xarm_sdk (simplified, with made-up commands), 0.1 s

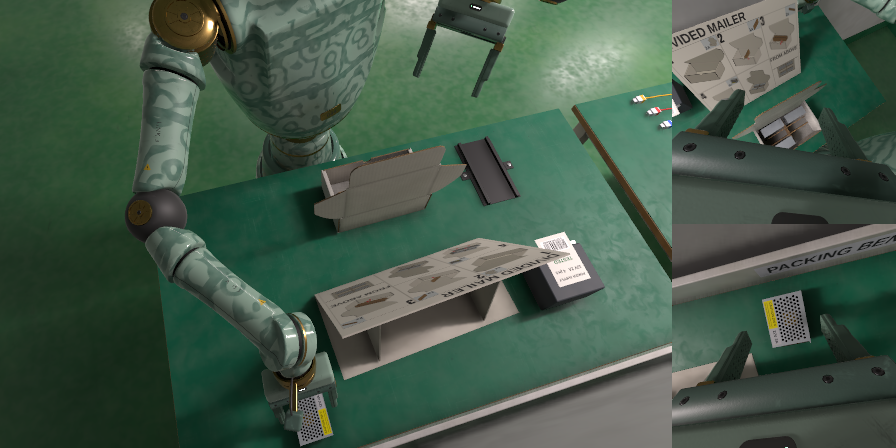R 642 -407 908, 40 -14 -91, -33 -94 0, 84. L 387 59 1217, 35 -62 -70, -87 -49 0, 89. Base. Camera 682 -400 1737, -33 27 -90, 59 81 3
right.set_servo_cartesian([642.4, -406.9, 907.7, -179.7, -25.1, -19.4])
right.set_gripper_position(647)
left.set_servo_cartesian([387.0, 58.8, 1217.4, 180.0, -45.4, -60.4])
left.set_gripper_position(691)
base.move(0.0, 0.0, 0.0)

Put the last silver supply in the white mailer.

right.set_servo_cartesian([642.9, -406.9, 902.1, -179.8, -25.1, -19.3])
